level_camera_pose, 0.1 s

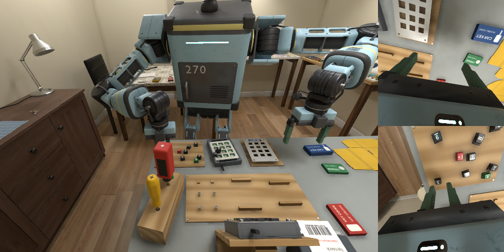R -115 451 534, 1 100 -1, 100 -1 5, 28. L 399 383 495, -1 100 -1, 100 1 0, 110. Base. Camera 510, -1 53 85, 100 3 0
R471613383501600499600499505028 L600596374499600499600501500110 B500500500

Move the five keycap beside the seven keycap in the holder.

R469617383501600499600499501028
